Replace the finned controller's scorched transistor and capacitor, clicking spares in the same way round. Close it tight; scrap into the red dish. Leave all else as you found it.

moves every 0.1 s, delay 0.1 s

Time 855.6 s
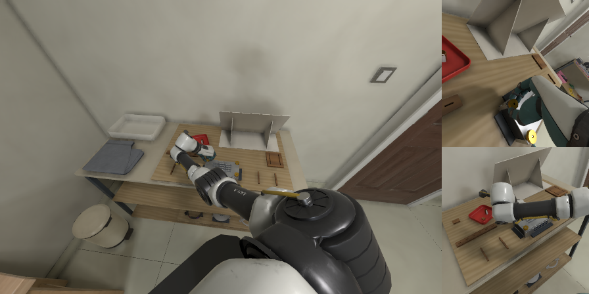C546 R478669391500600500593500536015t514532624i524562625m506563624r490543556l478542551e491606310 E461545

hold
hold
R501498498500498500500t503521492i497489496m499489495
R501498498500493500500t501509497i499495498m500495498
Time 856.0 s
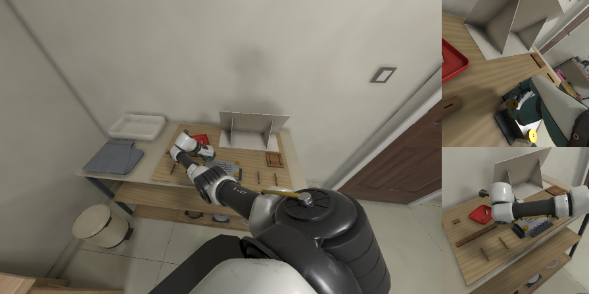C546 R478669391500600500594500535015t514532624i524562625m506563624r490543556l478542551e491605311 E461545

R501498498500480500500t500499500i500501500m500501500
R501498498500467500500t500497500i500503500m501503500
R501498498500457500500t500496500i500505500m501505500
R501498498500451500500t500494500i500507500m500506500r500498503l500499503
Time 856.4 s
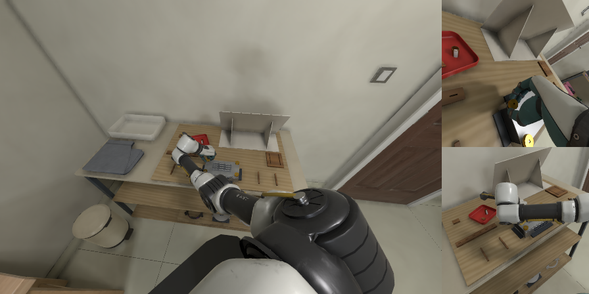C546 R479669391500600500582500557019t515530624i524564625m506565624r490543556l478542551e496614305 E461545

R501498498501448500500t500494501i500505501m500504501r500499503
R500498498501447500500r500498506l501498506
R500498499501446500500t500499500r500499504
R500498499500446501500l500500503
